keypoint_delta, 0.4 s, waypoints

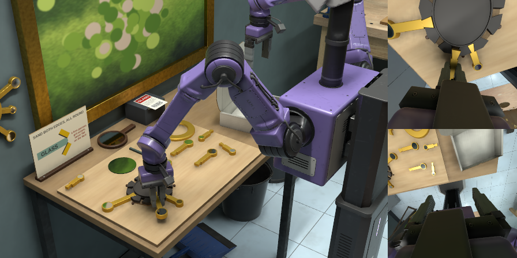R 210 701 1616, 0 100 0, 62 0 78, 94. L -114 986 1218, 1 100 0, 95 -1 30, 15. Base. Camera 1035, 0 52 86, 100 1 0

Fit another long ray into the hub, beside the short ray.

R501500500 L499504500486500495514500503 B500500500
